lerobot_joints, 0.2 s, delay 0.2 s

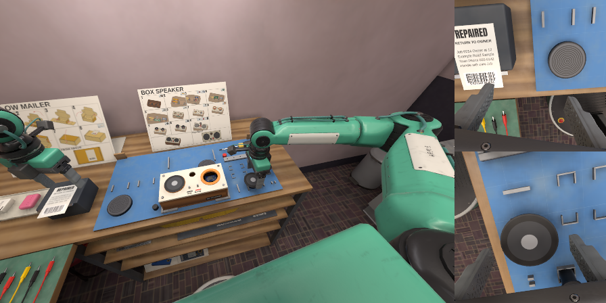R joints 84 58 -93 125 83 -86 -18, 461 -246 72, 0 -1 -100, 100 -8 0, 90. L joints 121 59 -122 109 -76 82 25, 538 342 182, -1 0 -100, -33 -94 0, 84. Torso joints 578. Base. Camera 133 -26 573, 68 -23 -70, -32 -95 0
{"right_j1.pos": 84.2, "right_j2.pos": 57.8, "right_j3.pos": -92.8, "right_j4.pos": 124.9, "right_j5.pos": 82.8, "right_j6.pos": -85.9, "right_j7.pos": -17.8, "right_grip.pos": 82, "left_j1.pos": 121.4, "left_j2.pos": 59.4, "left_j3.pos": -121.6, "left_j4.pos": 109.3, "left_j5.pos": -76.4, "left_j6.pos": 81.6, "left_j7.pos": 25.3, "left_grip.pos": 76, "t1.pos": 578.2, "forward.pos": 0.0, "left.pos": 0.0, "turn_left.pos": 0.0}

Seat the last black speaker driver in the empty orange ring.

{"right_j1.pos": 82.2, "right_j2.pos": 57.7, "right_j3.pos": -93.6, "right_j4.pos": 124.8, "right_j5.pos": 80.2, "right_j6.pos": -84.1, "right_j7.pos": -17.6, "right_grip.pos": 82, "left_j1.pos": 121.4, "left_j2.pos": 59.4, "left_j3.pos": -121.6, "left_j4.pos": 109.3, "left_j5.pos": -76.4, "left_j6.pos": 81.6, "left_j7.pos": 25.3, "left_grip.pos": 76, "t1.pos": 578.2, "forward.pos": 0.0, "left.pos": 0.0, "turn_left.pos": 0.0}
